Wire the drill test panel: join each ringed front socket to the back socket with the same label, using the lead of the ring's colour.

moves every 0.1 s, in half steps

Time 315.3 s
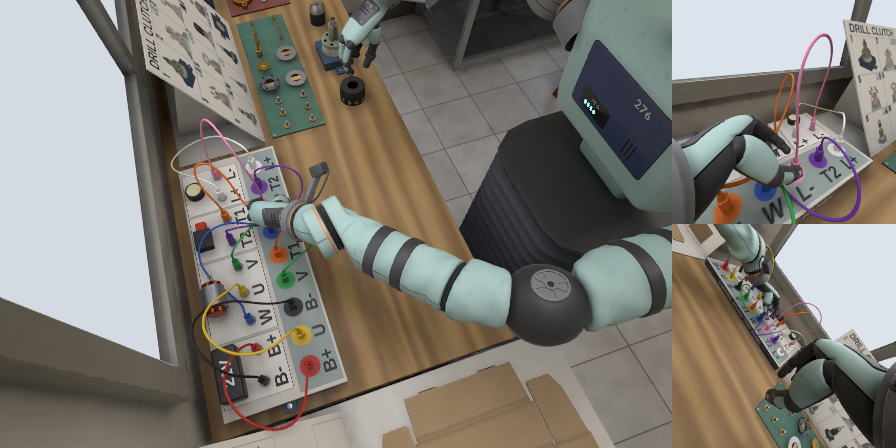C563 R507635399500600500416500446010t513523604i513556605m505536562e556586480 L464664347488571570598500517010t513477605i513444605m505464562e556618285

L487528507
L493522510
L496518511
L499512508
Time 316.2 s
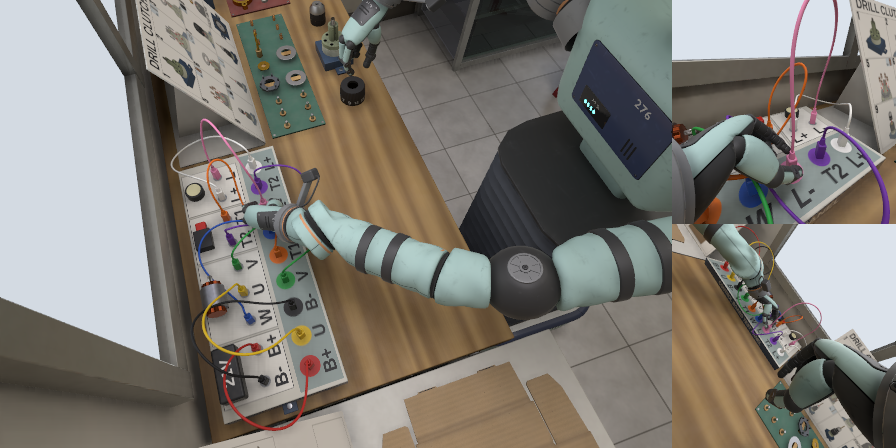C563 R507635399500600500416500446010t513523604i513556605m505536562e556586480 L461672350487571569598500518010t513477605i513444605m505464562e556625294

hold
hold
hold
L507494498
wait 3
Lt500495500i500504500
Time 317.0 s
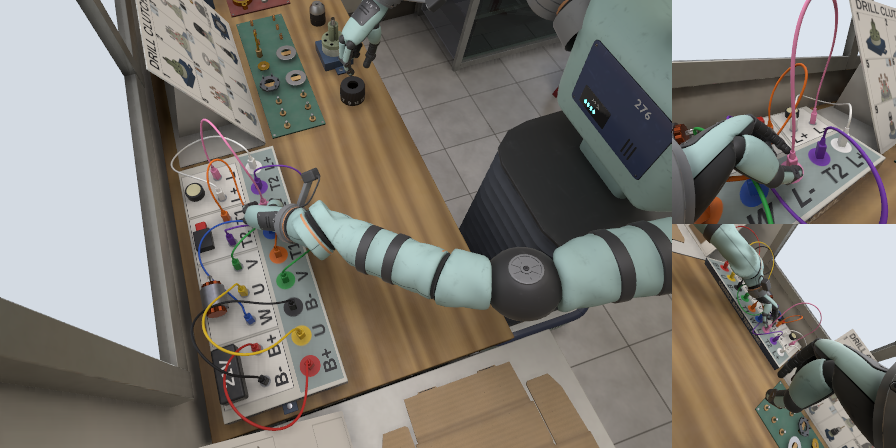C563 R507635399500600500416500446010t513523604i513556605m505536562e556586480 L461671349487571569598500518010t513477605i513444605m505464562e556625293

hold
L505498497t500495500i500504500
Lt500495500i500504500
Lt500495500i500504500
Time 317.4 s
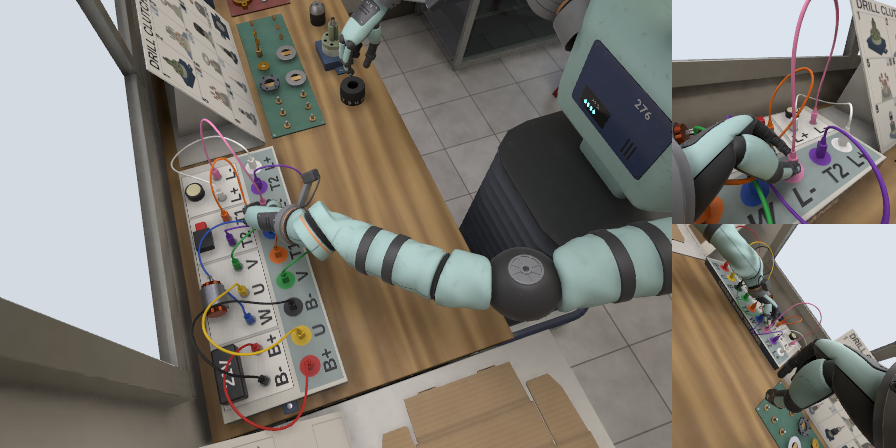C563 R507635399500600500416500446010t513523604i513556605m505536562e556586480 L461672349487571569598500518002t513472605i513449605m505464562e556625293

Lt499500500i500505500
Lt500495499i500504499
Lt501489497i502510497m500500498
L506496500t501483494i502514494m500500497
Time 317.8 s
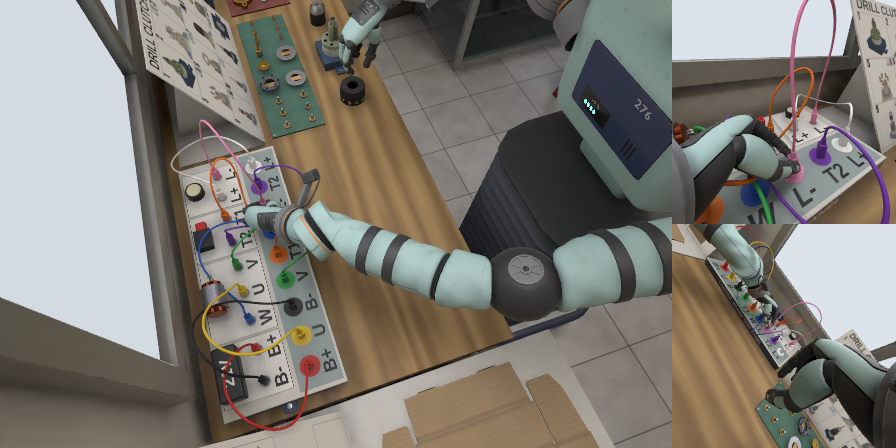C563 R507635399500600500416500446010t513523604i513556605m505536562e556586480 L461672349487571569598500518001t513470605i513451606m505464561e556625293

Li502514494
Lm500500497
hold
Lm500500497
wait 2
Lm500500497
hold
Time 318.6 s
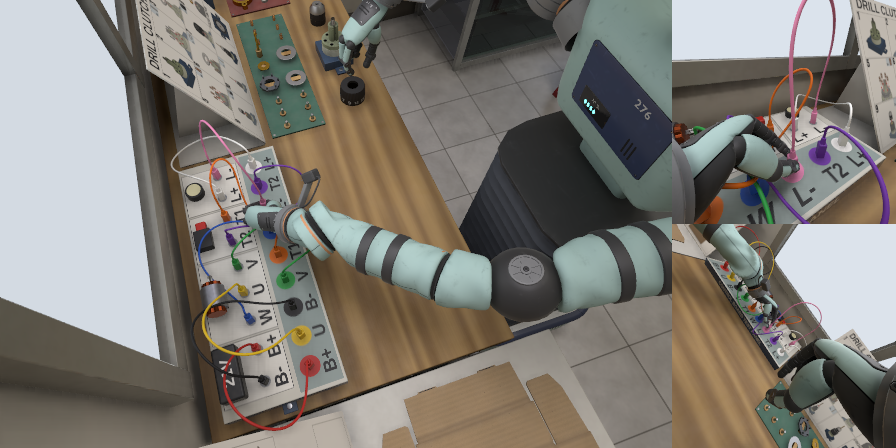C563 R507635399500600500416500446010t513523604i513556605m505536562e556586480 L461672349487571569598500518000t513470605i513451605m505463555e556625293

hold
Lm500499498
hold
Lt503474488i505525488m500499500
L506496500t506461476i509537475m500500501
L508500501t508457469i511541468
L508506501t508457468m500500499
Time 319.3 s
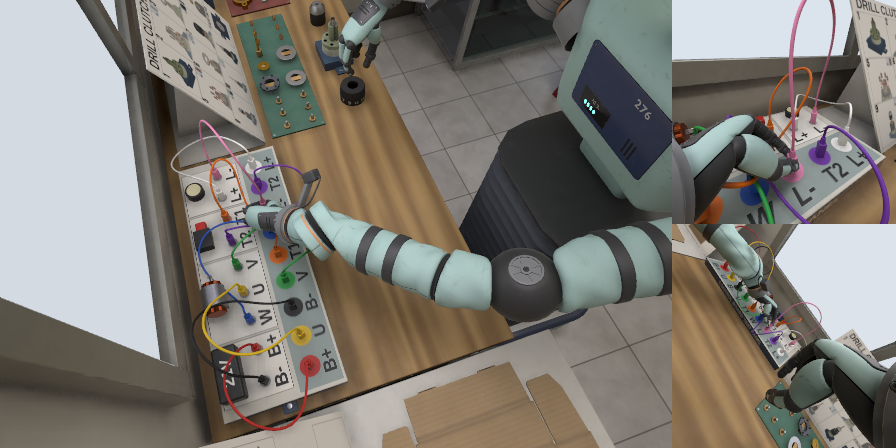C563 R507635399500600500416500446010t513523604i513556605m505536562e556586480 L461672349487571569598500518000t513468604i513451605m505462554e556625293

L508514501
L510522503t507459469i511542467
L508526502
L506526502
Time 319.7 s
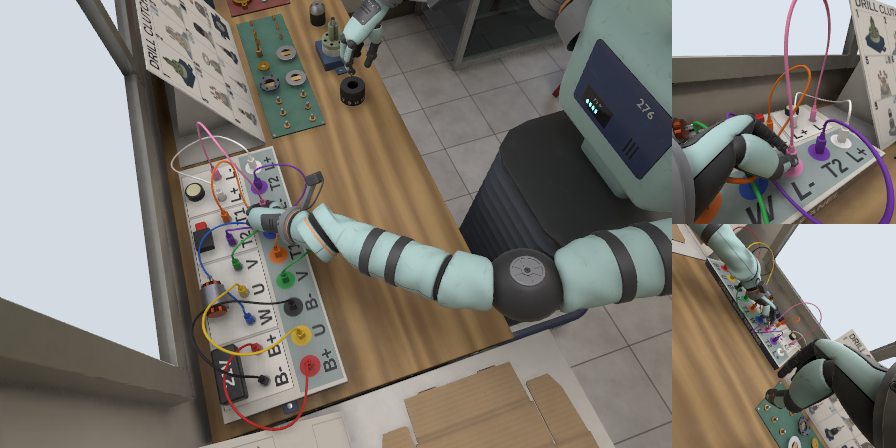C563 R507635399500600500416500446010t513523604i513556605m505536562e556586480 L462674349486570570598501518000t516464602i513447606m505462553e556627294

L504518501t504462472i511545466
L502504501
L502496501
L502492501
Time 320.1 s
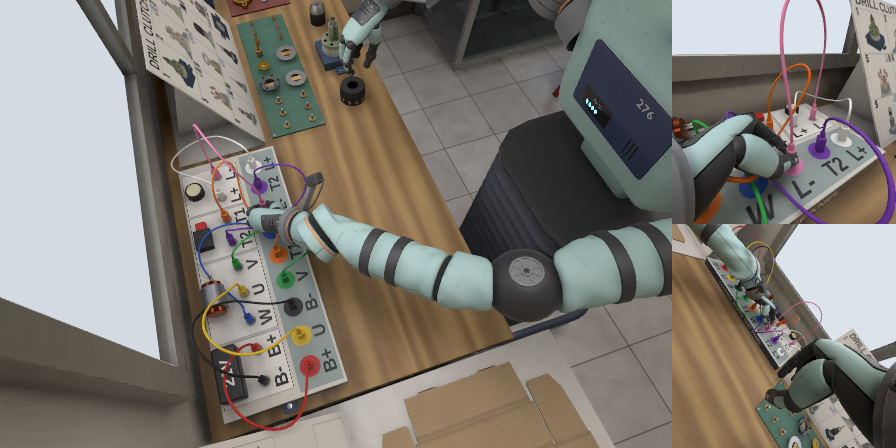C563 R507635399500600500416500446010t513523604i513556605m505536562e556586480 L462674349487571570598501518000t516464602i513447606m505462553e556627293

L502492501
hold
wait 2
Lt504463473i511545467
Lt502472482i508537478m500500502
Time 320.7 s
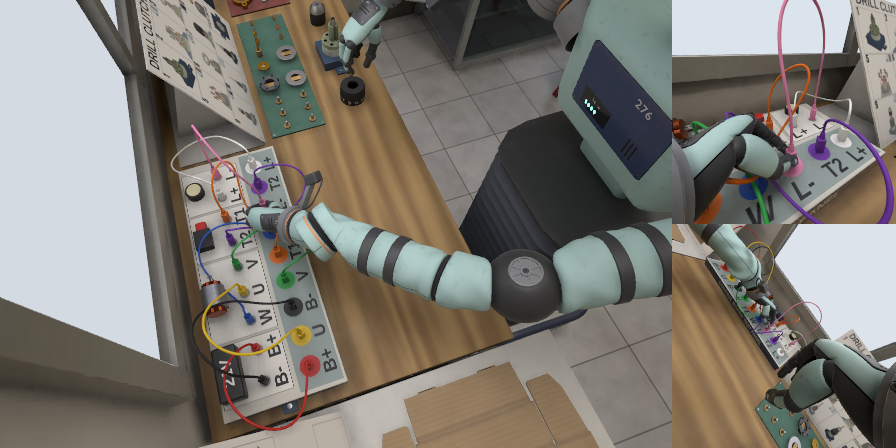C563 R507635399500600500416500446010t513523604i513556605m505536562e556586480 L462673350487571569598500518000t515464603i513447606m505462553e556626293

Lt499493497i503517494m500502504
L504494499t497510501i500499499m500501507
Lt497512502i500496500m500500504
Lt497512501m500500503
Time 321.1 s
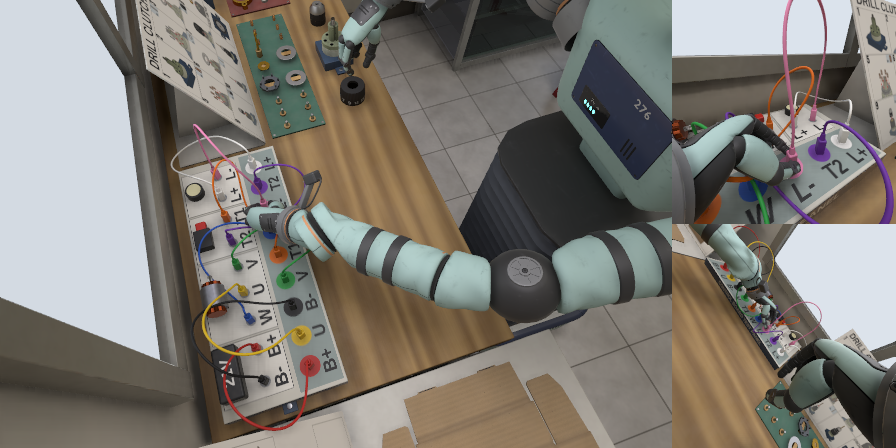C563 R507635399500600500416500446010t513523604i513556605m505536562e556586480 L461673350487571569598500518007t513474604i513445605m505463559e556626293

Lt499507501m500500502
Lt500502500
Lt500499500m500500502
Lm500500502
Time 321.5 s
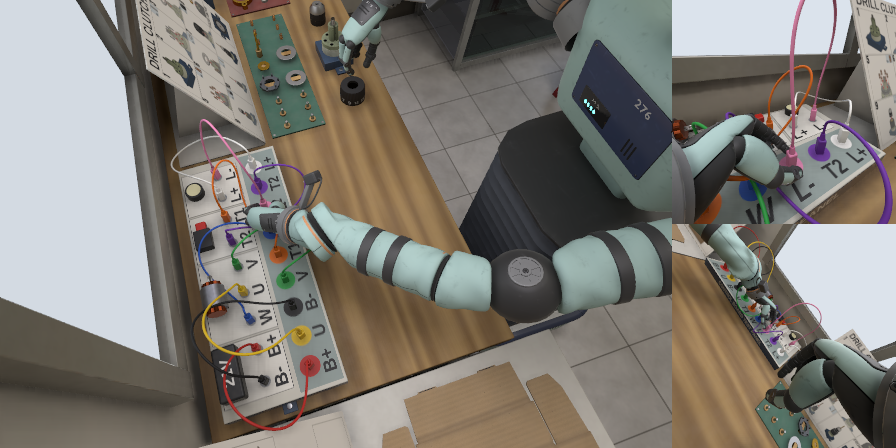C563 R507635399500600500416500446010t513523604i513556605m505536562e556586480 L462673350487571569598500518011t513478605i513444606m505464561e556626293

Li500501500
L508490496
L509482490
L514468481e500472473
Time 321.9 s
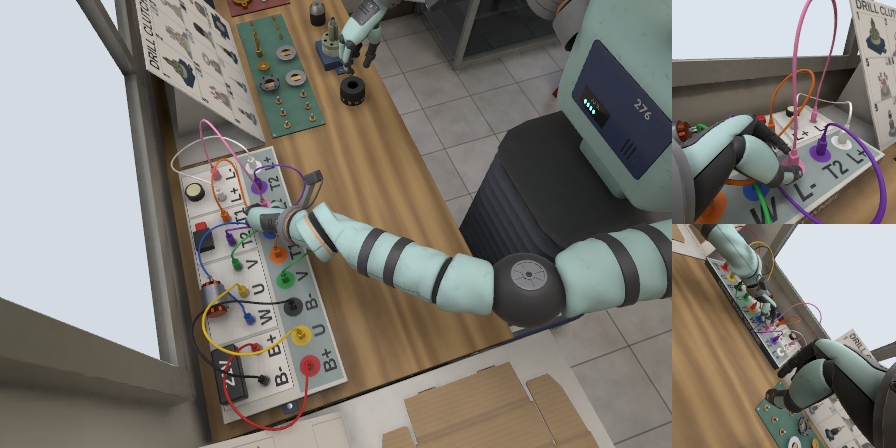C563 R507635399500600500416500446010t513523604i513556605m505536562e556586480 L462671348487571569598500518010t512477605i513444606m505464562e556625291

L518458476
L523450480
L525448487
L521456494
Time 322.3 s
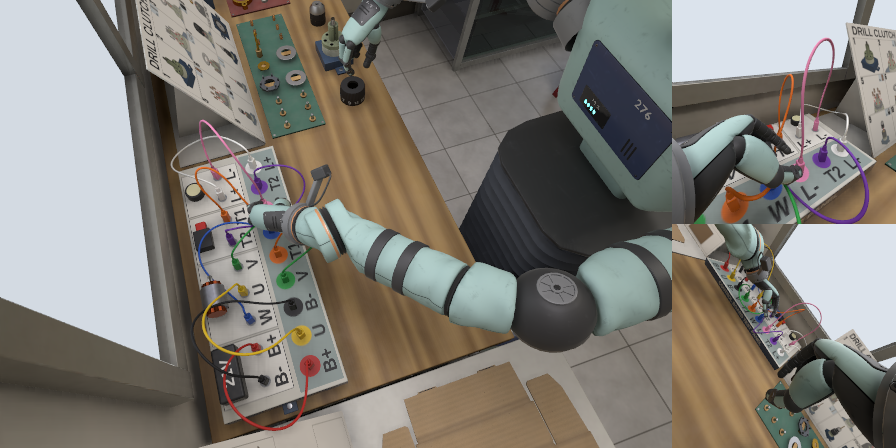C563 R507635399500600500416500446010t513523604i513556605m505536562e556586480 L466661344487571569598500518010t512477605i513444606m505464562e557614282

L515470499
L510486501500500500500
L506494500
hold
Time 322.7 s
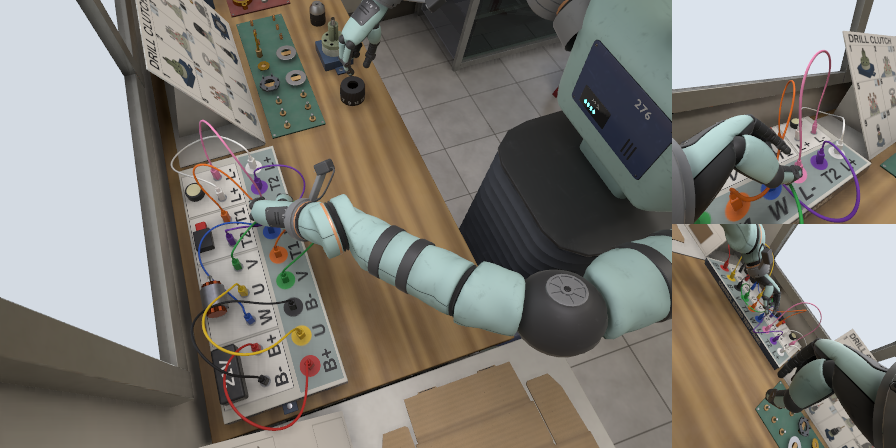C563 R507635399500600500416500446010t513523604i513556605m505536562e556586480 L467659345487571569598500518010t512477605i513444606m505464562e558611281

hold
hold
hold
L510486501
